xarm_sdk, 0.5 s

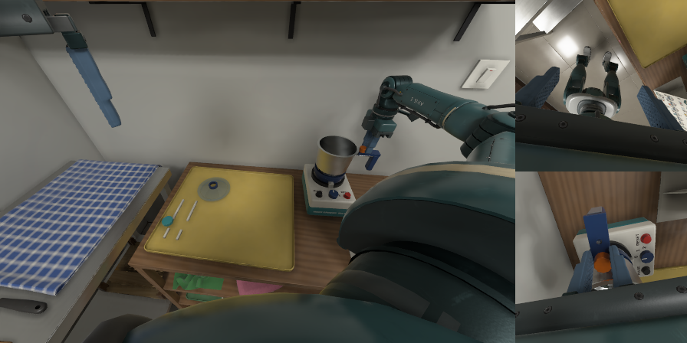R 333 -696 1037, 0 0 -100, -79 61 0, 23. L 351 33 1336, 0 0 -100, 0 -100 0, 110. Base. Head -35 42. Camera 97 -48 1427, 61 -43 -67, -57 -82 0
right.set_servo_cartesian([332.9, -695.7, 1037.4, 179.9, 0.3, -127.4])
right.set_gripper_position(181)
left.set_servo_cartesian([350.5, 33.1, 1336.4, 179.9, 0.0, 0.1])
left.set_gripper_position(850)
base.move(0.0, 0.0, 0.0)
head.move(-34.9, 42.0)

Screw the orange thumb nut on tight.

right.set_servo_cartesian([331.8, -693.6, 1037.3, 179.5, 0.5, -157.9])
right.set_gripper_position(297)
left.set_servo_cartesian([350.9, 33.1, 1336.3, 180.0, 0.0, 0.1])
base.move(0.1, 0.0, 0.0)
